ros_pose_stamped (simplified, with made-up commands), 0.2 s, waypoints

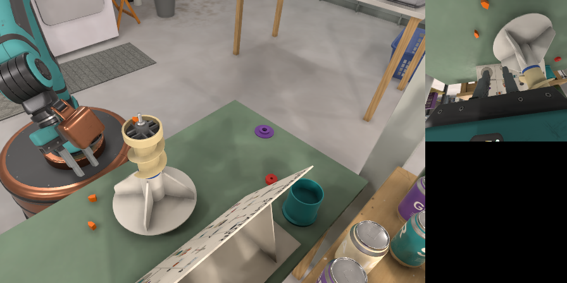R 600 -243 192, 53 -3 -85, 7 100 1, 29. Base. Camera 1092 -475 724, -39 61 -69, 84 55 2
pose: {position: {x: 0.5999, y: -0.2434, z: 0.1919}, orientation: {x: 0.033, y: 0.960, z: -0.005, w: 0.278}}
gripper: {position: 0.0287}
base: {forward: 0.0000, left: 0.0000, turn_left: 0.000}

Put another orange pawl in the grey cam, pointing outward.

pose: {position: {x: 0.5798, y: -0.2866, z: 0.0982}, orientation: {x: -0.010, y: 0.960, z: 0.004, w: 0.280}}
